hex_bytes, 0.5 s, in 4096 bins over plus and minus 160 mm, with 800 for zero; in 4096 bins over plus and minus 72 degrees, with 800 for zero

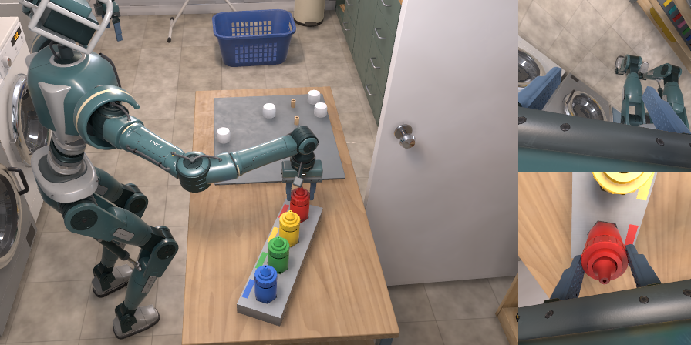R 118 1093 1082, 0 100 0, -100 0 -3, 56. L -548 941 1797, 1 100 0, 55 0 -83, 110. Base. Camera 2017, 0 68 73, 100 0 0

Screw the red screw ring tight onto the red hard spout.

8008008008008008005FC800800800800800800000800800800
